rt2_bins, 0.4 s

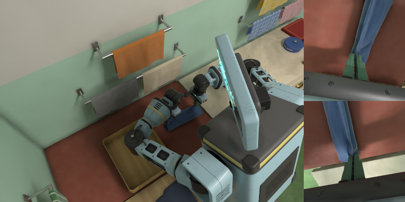R 419 -135 77, -1 0 -100, 100 -10 -1, 2. L 444 50 83, 0 0 -100, -100 9 0, 4. Base. Camera -16 511 1220, 45 -32 -83, -61 -79 -3

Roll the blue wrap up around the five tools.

0 141 126 113 128 128 128 255 143 126 112 128 129 128 240 128 128 128
